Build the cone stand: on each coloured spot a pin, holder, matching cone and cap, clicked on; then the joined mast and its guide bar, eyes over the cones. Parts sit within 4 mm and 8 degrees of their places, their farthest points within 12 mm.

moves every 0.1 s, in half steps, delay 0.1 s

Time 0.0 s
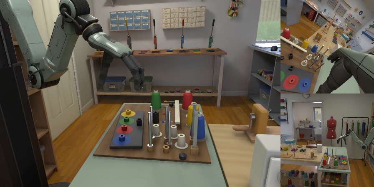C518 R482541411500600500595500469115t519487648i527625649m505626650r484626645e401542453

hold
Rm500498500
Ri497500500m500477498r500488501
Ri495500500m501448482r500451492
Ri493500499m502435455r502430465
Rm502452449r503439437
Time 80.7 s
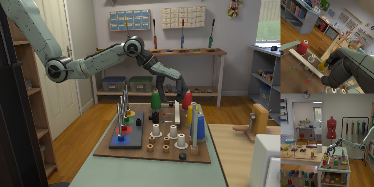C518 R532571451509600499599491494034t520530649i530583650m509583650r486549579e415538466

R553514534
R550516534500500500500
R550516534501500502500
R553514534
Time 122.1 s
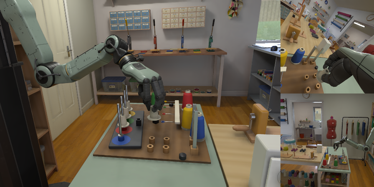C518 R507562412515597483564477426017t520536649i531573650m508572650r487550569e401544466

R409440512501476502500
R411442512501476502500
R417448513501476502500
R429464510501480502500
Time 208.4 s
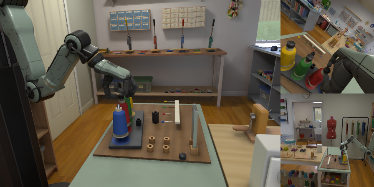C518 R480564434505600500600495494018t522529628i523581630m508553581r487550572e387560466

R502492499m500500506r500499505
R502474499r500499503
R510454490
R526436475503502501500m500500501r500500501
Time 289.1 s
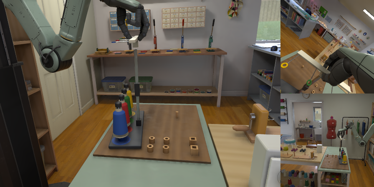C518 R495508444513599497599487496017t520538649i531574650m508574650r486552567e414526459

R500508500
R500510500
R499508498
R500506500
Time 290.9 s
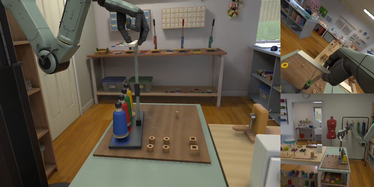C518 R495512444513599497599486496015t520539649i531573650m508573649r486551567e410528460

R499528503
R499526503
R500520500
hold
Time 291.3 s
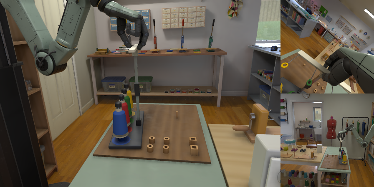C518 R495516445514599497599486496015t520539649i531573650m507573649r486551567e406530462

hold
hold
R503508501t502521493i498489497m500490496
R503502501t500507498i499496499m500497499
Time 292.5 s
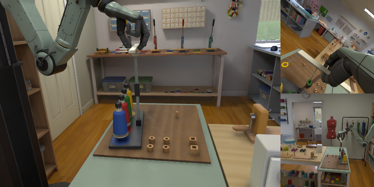C518 R495516445513599497599487496025t520534649i531578650m508578650r486551568e406530462

R502452499t500489500i500511500m500511500r500498508
R504438499501498497500t500489500i500511500m500511500r500500505
R509434496501498494500i500507500r500500504
R513438494502500492500
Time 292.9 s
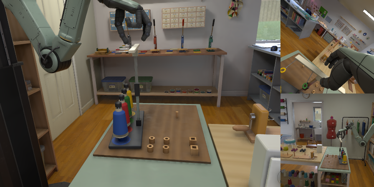C518 R495506444514599497599486496052t520521649i531592650m508592650r486548578e414526459

R513450494503500491500
R509464496503500493500
R506480498
R504490499501500497500
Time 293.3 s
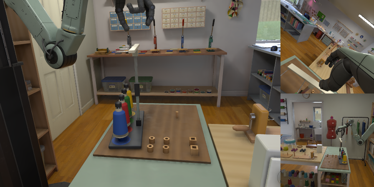C518 R498496443520598499598480496060t520517649i531595650m508596650r486548580e421521455

R502496499
hold
hold
hold
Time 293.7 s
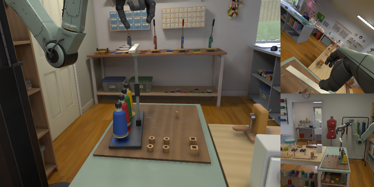C518 R498494443521598499598479496060t520517649i531595650m508596650r486548580e421521454

hold
hold
hold
hold
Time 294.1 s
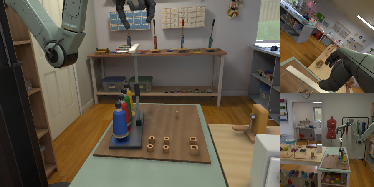C518 R498494443521598499598479496060t520517649i531595650m508596650r486548580e421521454

hold
hold
hold
hold
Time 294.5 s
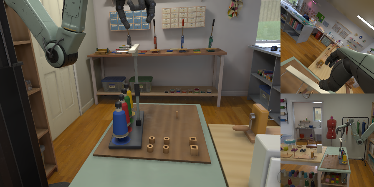C518 R498494443521598499598479496060t520517649i531595650m508596650r486548580e421521454

done
